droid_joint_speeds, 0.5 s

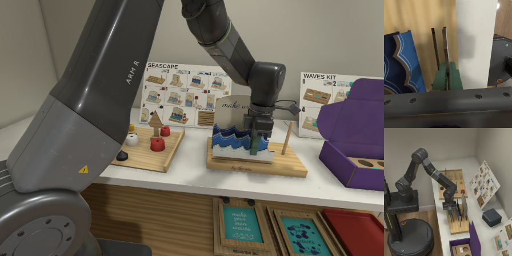R joints 37 41 79 0 60 -127, 444 -373 72, 0 0 -100, -100 -1 0, 5. Torso joints 442. Base. Camera -99 -218 377, 91 7 -41, 10 -99 5

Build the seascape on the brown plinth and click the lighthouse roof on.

[0.00, 0.03, 0.01, 0.00, -0.04, 0.00, 1.00, 0.000, 0.000, 0.000, 0.000]
